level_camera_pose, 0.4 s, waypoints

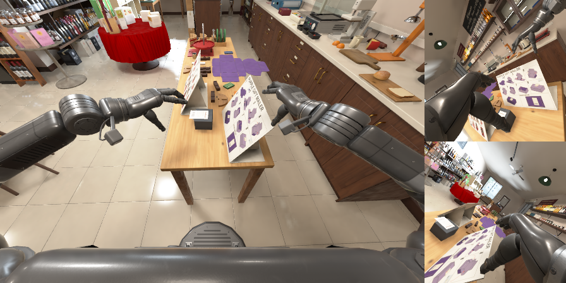R 201 313 400, -15 82 56, -21 -58 79, 96, tips 15 -12 123, 21 106 124, 4 106 125, -13 107 122, -28 104 102. L -131 313 360, 44 82 37, -63 57 -53, 96, tips 15 12 123, 21 -106 124, 4 -106 125, -13 -107 122, -28 -104 102. Base. Head 0 52. Camera 1465, 0 78 62, 100 0 0
R550578350485582556479442579096t500500500i500500500m500500500r500500500l500500500 L467578340544582537437557447096t500500500i500500500m500500500r500500500l500500500 B500500500 E500500

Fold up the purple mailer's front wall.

B512458543 E503497
